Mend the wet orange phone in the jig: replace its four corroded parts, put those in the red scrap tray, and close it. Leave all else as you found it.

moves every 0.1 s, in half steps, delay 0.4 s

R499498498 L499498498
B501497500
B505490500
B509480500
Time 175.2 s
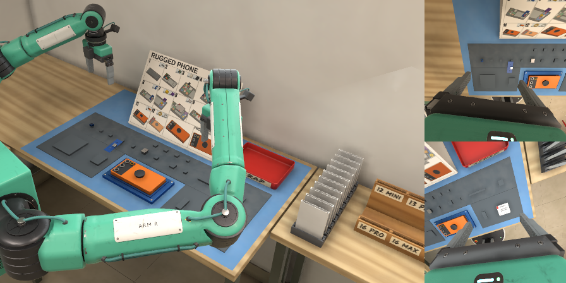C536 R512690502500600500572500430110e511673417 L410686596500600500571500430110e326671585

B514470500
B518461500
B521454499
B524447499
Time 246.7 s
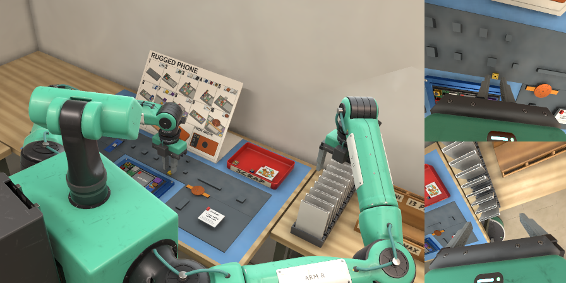C536 R592690472500600499572500430110e590673387 L474740537500600500582500443025e382687554

L489510481
L497506492
hold
L498500498
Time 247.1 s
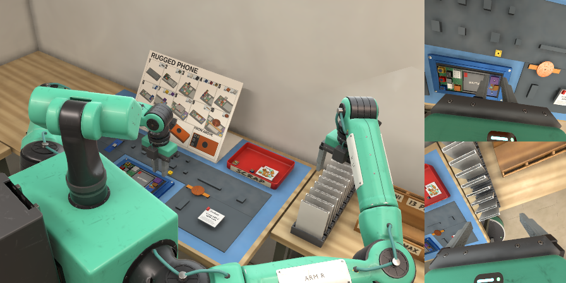C536 R592690472500600500572500430110e590673387 L467736526500600500582500443028e377686553

hold
hold
hold
hold
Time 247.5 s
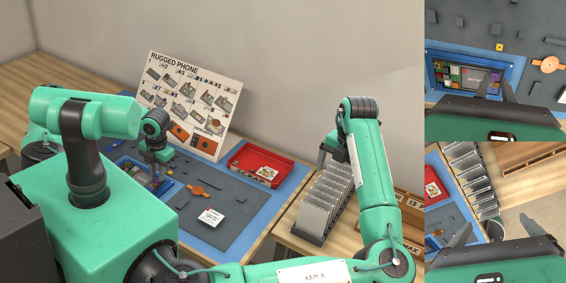C536 R592690472500600499572500430110e590673387 L465737524500600500582500443028e377686553

L500504498
L500510498
L500514498
L500514498
L500510498
L500504498
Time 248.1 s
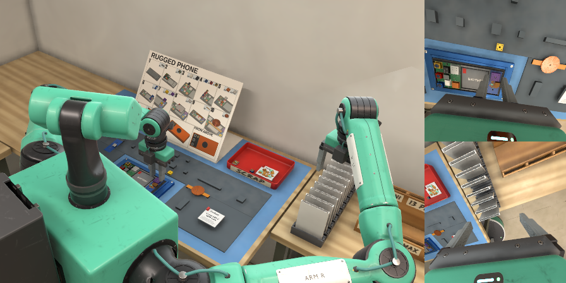C536 R592690472500600499572500430110e590673387 L465738524500600500582500443028e376687553

hold
L498498498500500500494
hold
L500498498500500500494
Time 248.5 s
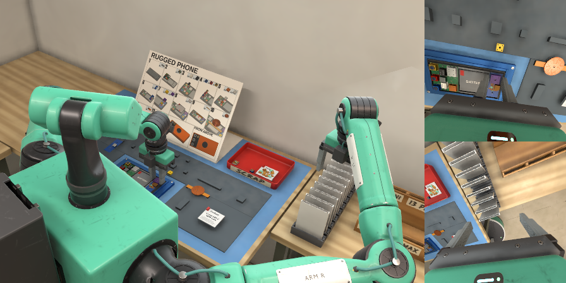C536 R592690472500600499572500430110e590673387 L465741524500600500582500443028e377688552

L500500498500500500494
hold
L500498498500500500494
L500498498500498500500
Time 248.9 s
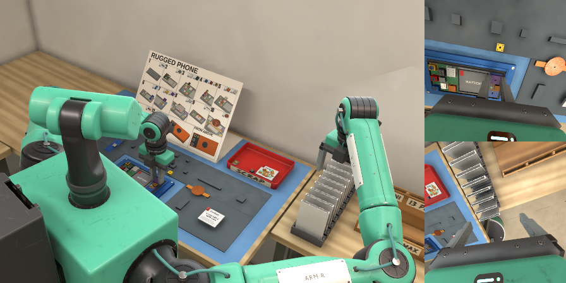C536 R592690472500600499572500430110e590673387 L465741524500600500582500443022e376688552

L500498498500494500500
L500496498502492500500
hold
L500494498500500500500
L500494498500504500500
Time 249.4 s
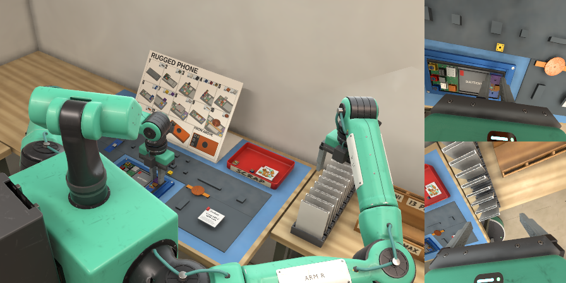C536 R592690472500600499572500430110e590673387 L465741524500600500583500444021e377688552

L500494498500508500500
hold
L500498498
hold
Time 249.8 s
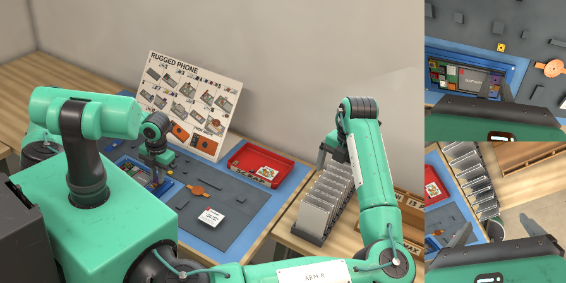C536 R592690472500600499572500430110e590673387 L465741523500600500584500446021e377688553

hold
L497478507e498482502
L495458519e492476501
L490466552
L485488583
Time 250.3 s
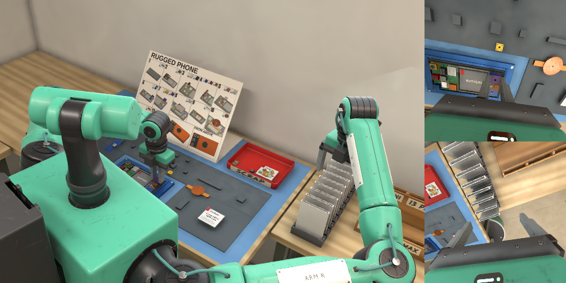C536 R592690472500600499572500430110e590673387 L465740523500600500582500443021e377688553

L483512596
L484528590
L489542556
L494546523
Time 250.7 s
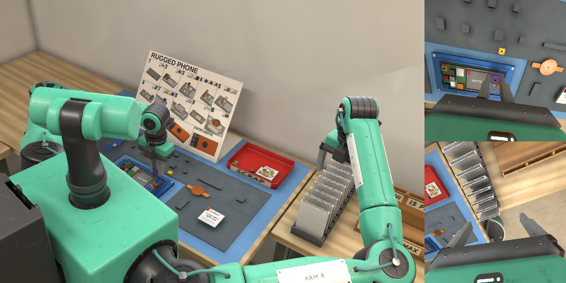C536 R592690472500600500572500430110e590673387 L464735529500600500582500443021e374684552

L499534504
L500518498
hold
hold
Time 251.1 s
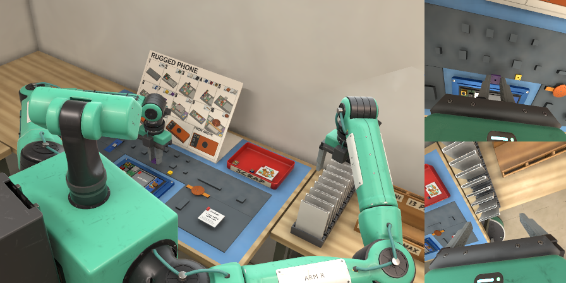C536 R592690472500600499572500430110e590673387 L461740547500600499583500444021e368685550

L500498498
hold
hold
hold
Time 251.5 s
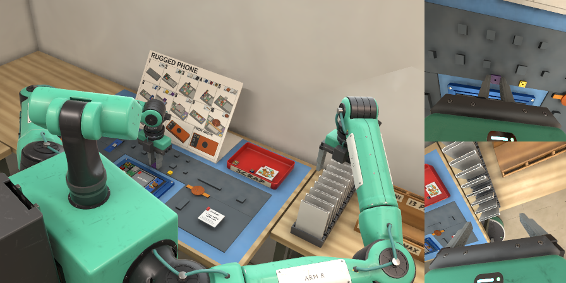C536 R592690472500600499572500430110e590673387 L461745548500600500582500443021e368686550

L500498498500500500514
L500498498500500500508
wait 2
L500490498
L499472496
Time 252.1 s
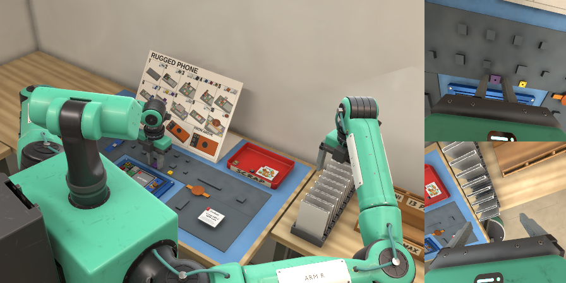C536 R592690472500600499572500430110e590673387 L461745548500600500582500443031e368686550

L499454484500500500497
L503446455
L507452428500500500497
L510474409
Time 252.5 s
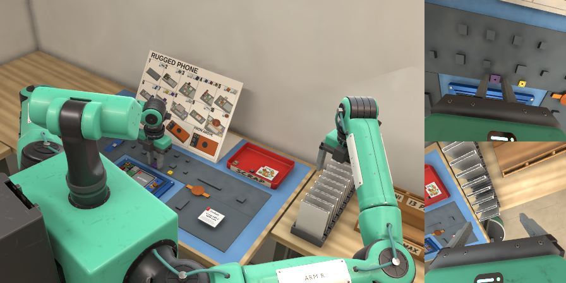C536 R592690472500600499572500430110e590673387 L461744547500600500582500443029e368686550

L509494401500500500497
L507506406
L506514422
L503524453e525512504
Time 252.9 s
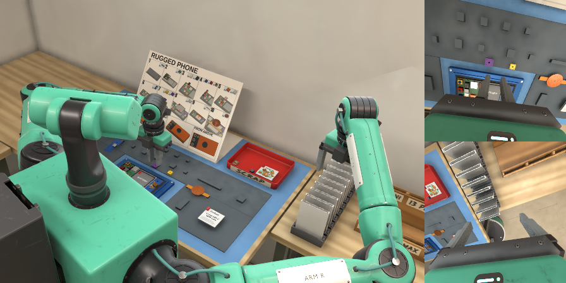C536 R592690472500600499572500430110e590673387 L462734539500600500583500444023e369684551

L501524482e509504503
L499514494e504506499
L500504498e502506500
hold
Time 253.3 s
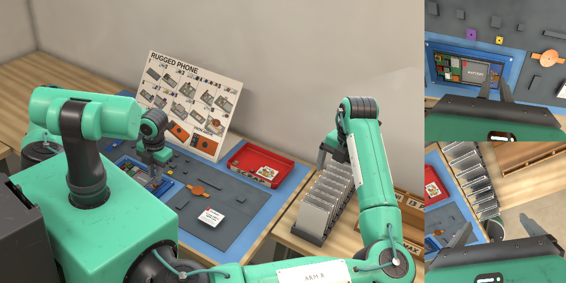C536 R592690472500600499572500430110e590673387 L464736519500600500582500443020e377687553

hold
hold
hold
hold
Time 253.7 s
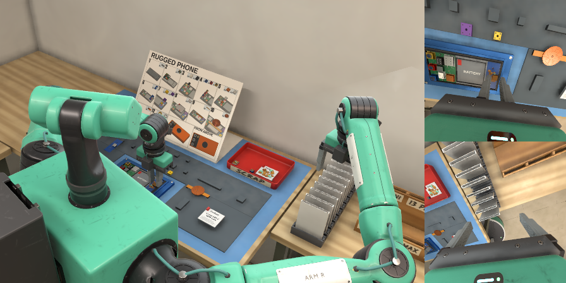C536 R592690472500600499572500430110e590673387 L464739518500600500583500444020e378688553

hold
L498500500
L498506500
L498512498
L500510498
L500504498
hold
L498498498500500500494
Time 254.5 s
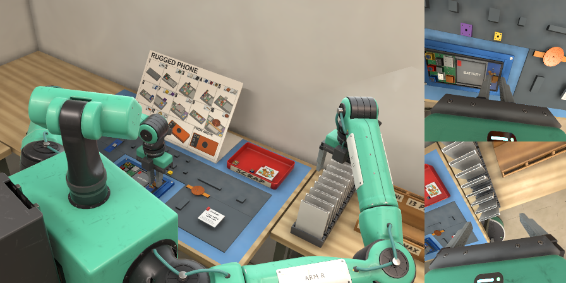C536 R592690472500600499572500430110e590673387 L464740518500600500583500444020e377688553

hold
L500498498500500500494
hold
hold
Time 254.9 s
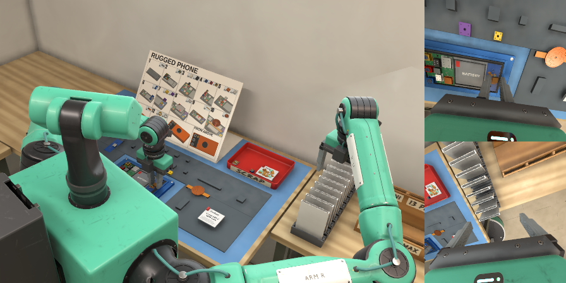C536 R592690472500600499572500430110e590673387 L464741518500600500583500444020e378689553

L500496498500500500496
L500492498500500500496
L500488498
L500486498
L500488498
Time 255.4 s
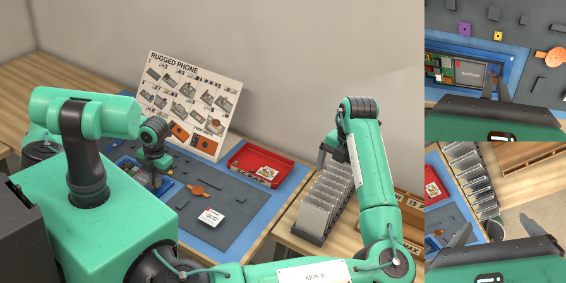C536 R592690472500600499572500430110e590673387 L464741518500600500583500444012e378689553

hold
L500496498
hold
hold
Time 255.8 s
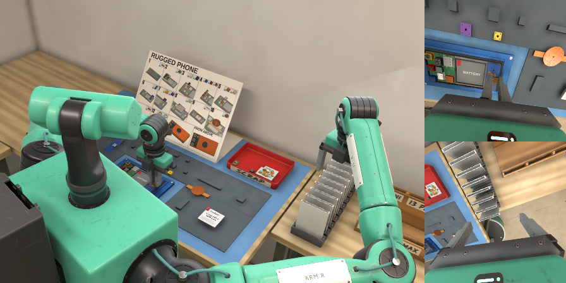C536 R592690472500600499572500430110e590673387 L464739518500600500583500444012e378688553

hold
L502476500
L511458502
L542460512
L573474525
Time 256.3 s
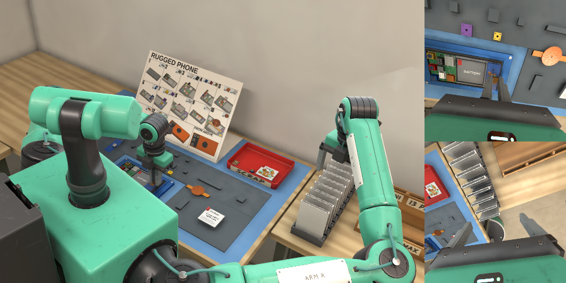C536 R592690472500600499572500430110e590673387 L464738518500600500583500444012e378688553

L592486532e589500512
L596494533e587496511
L598498531502500498500
L598500531
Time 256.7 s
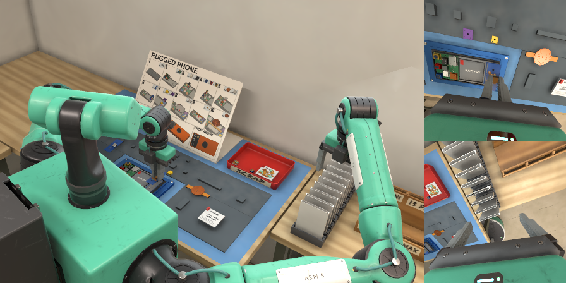C536 R592690472500600500572500430110e590673387 L468732519500600500583500444012e382686554

L598498533
L598498533
L598498533
L596498533
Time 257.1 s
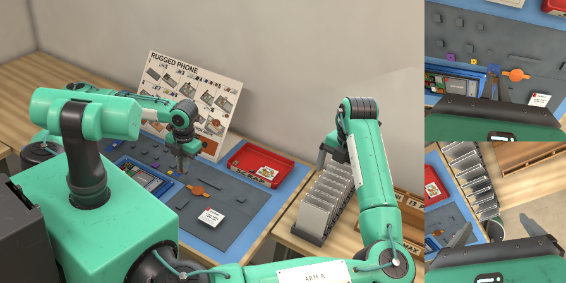C536 R592690472500600499572500430110e590673388 L488731527499600499583500444012e401686556

L597500535e586490480
L597500539
L594498544
L586504547
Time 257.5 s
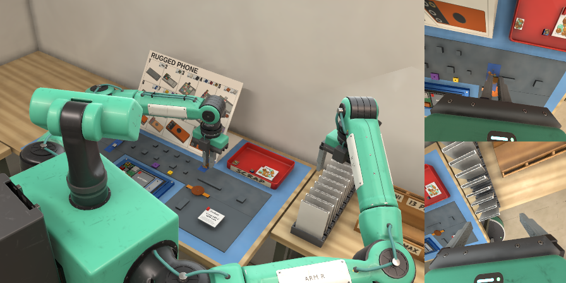C536 R592690472500600499572500430110e590673387 L510731534499600499583500444012e420687555

L566526546
L541550542
L519558527
L504552512
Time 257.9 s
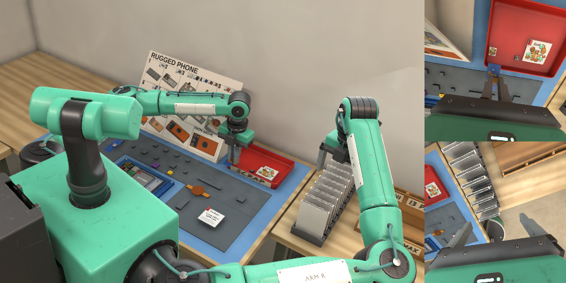C536 R592690472500600499572500430110e590673387 L531731542499600499583500444012e438685550

L496534503
L496518501
L498506500
hold
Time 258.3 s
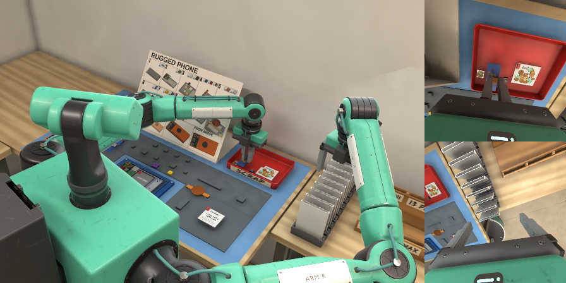C536 R592690472500600499572500430110e590673387 L541739550500600499583500444012e448688545

hold
L498500498500500500514
L498500498500500500508
hold
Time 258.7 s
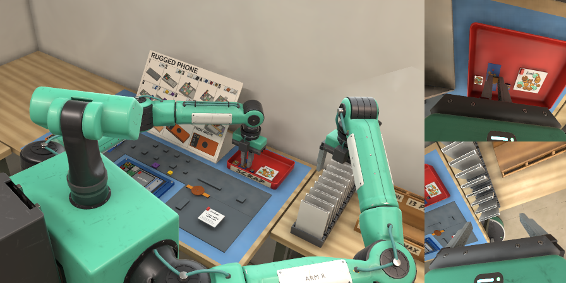C536 R592690472500600500572500430110e590673387 L541744551500600500583500444012e448690545

hold
L498484498e504488499
L498460498e504476501
L488442486
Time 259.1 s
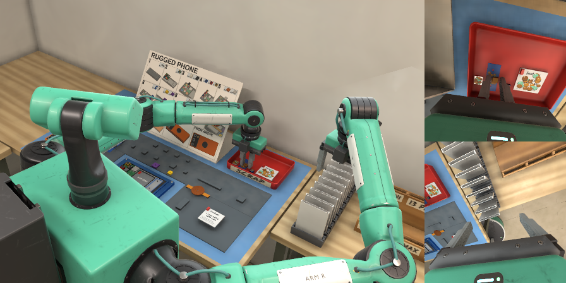C536 R592690472500600500572500430110e590673387 L541745551500600500583500444020e448690545

L470440464
L443454462
L412478483
L392496509
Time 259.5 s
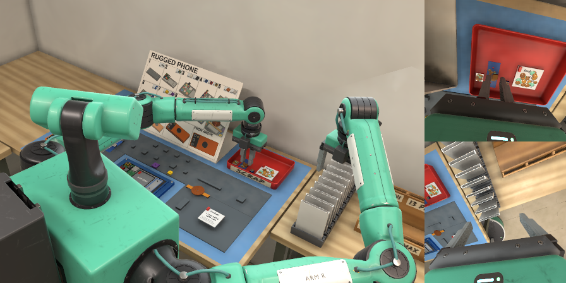C536 R592690472500600499572500430110e590673387 L541740550500600500583500444020e448688545

L386500522e397500530
L389500526
L389500528
L389500530
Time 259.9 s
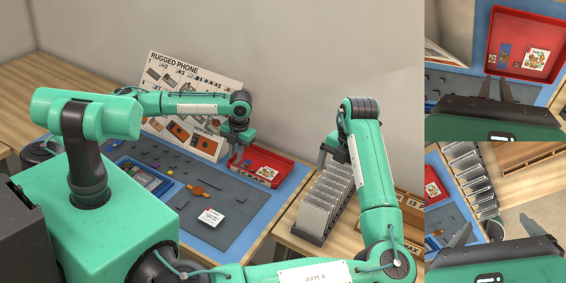C536 R592690472499600500572500430110e590673387 L530732545500600500582500443020e437685550

L389498530
L389498530
L391500529e398490494
L391500529
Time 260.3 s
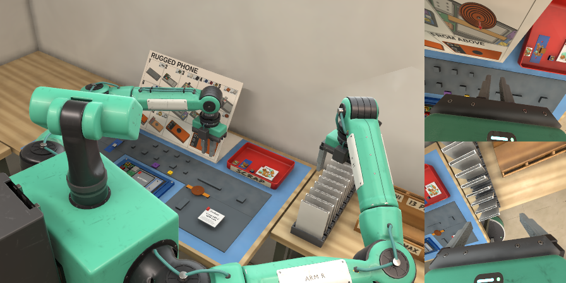C536 R592690472499600500572500430110e590673387 L504732551501600500582500443020e413686556

L391498529
L391498527
L393498529
L393498529
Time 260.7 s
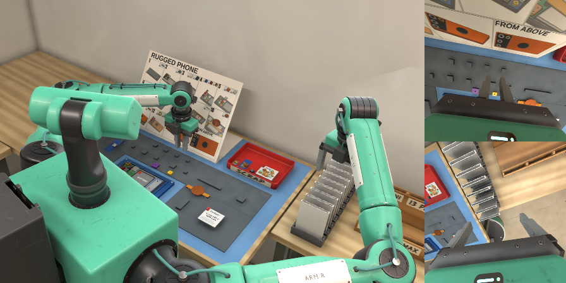C536 R592690472500600499572500430110e590673387 L483732557501600500583500443020e390685556

L393498527
L391498527
L391498527
L397504528
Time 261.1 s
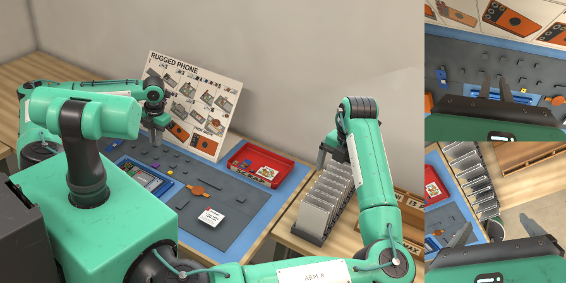C536 R592690472500600499572500430110e590673387 L457732564501600500582500443020e367683550

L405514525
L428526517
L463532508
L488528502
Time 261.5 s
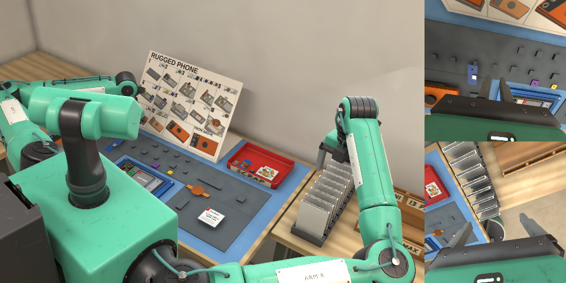C536 R592690472500600499572500430110e590673387 L434732571500600500582500443020e348679540

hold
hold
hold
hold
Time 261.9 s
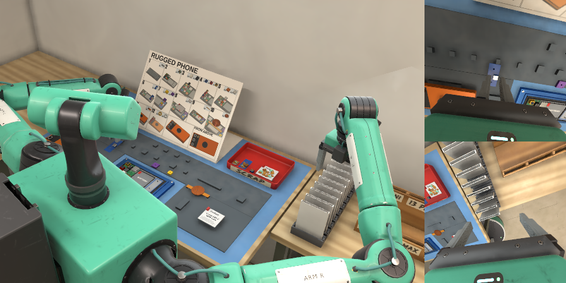C536 R592690472500600499572500430110e590673387 L422739574500600500582500443020e338676533

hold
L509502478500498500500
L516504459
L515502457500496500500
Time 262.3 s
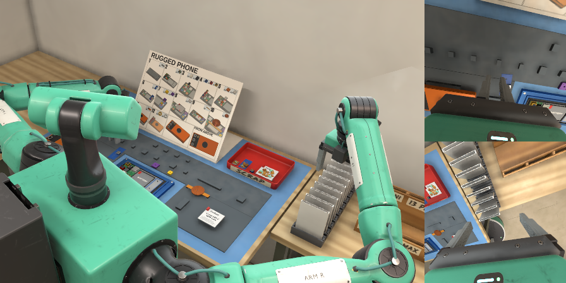C536 R592690472500600499572500430110e590673387 L421740574500600500583500444020e338676533

L513500466
L507500479
hold
hold
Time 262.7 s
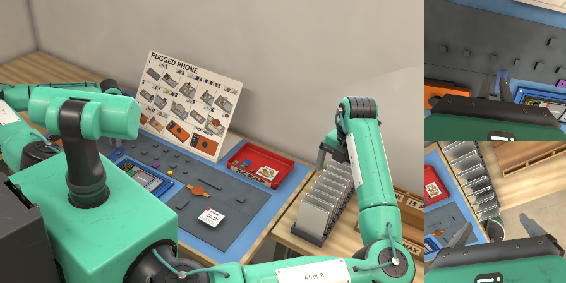C536 R592690472500600499572500430110e590673387 L423740570500600500583500444020e338676533

hold
hold
L504498489500492500500
L509502482500486500500
L507512483500488500500
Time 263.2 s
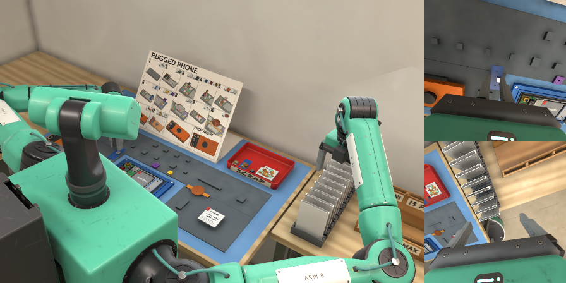C536 R592690472500600499572500430110e590673387 L425741566500600500584500445020e338676533

L504520489
L501514494
L500504498
hold
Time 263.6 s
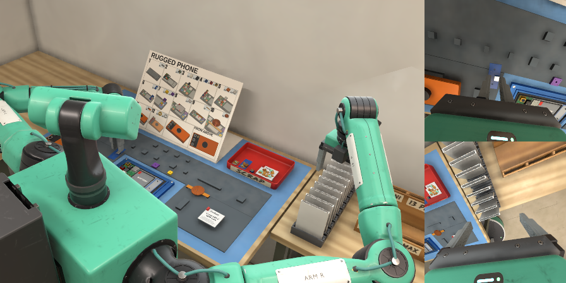C536 R592690472500600499572500430110e590673387 L426741564500600500587500451020e338676533

L500498498
L500498498500500500494
hold
L500498498502500500494
L500498498502500500495
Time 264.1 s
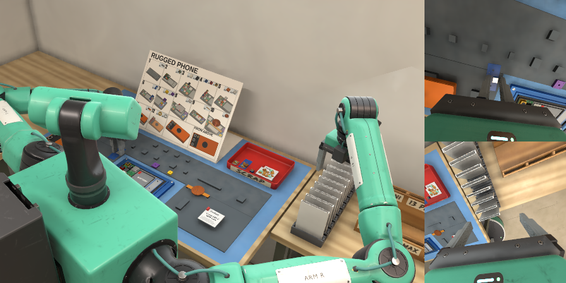C536 R592690472500600499572500430110e590673387 L426744563500600500588500452020e338677533

L500498498500500500500
hold
L500498498500500500496
hold
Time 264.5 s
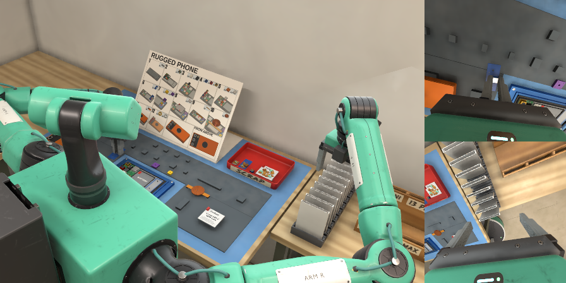C536 R592690472500600499572500430110e590673387 L426744563500600500588500452013e338677533

L500500498
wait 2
L501476496
L506450489
L525438468500502500500
L548446442500504500500
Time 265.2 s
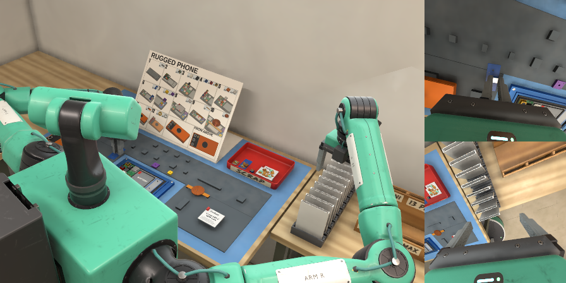C536 R592690472500600499572500430110e590673387 L426744563500600500588500452012e338677533

L563468423500504500500e544508536
L569488414500506500500
L573496411500506500500
L573498410500506500500
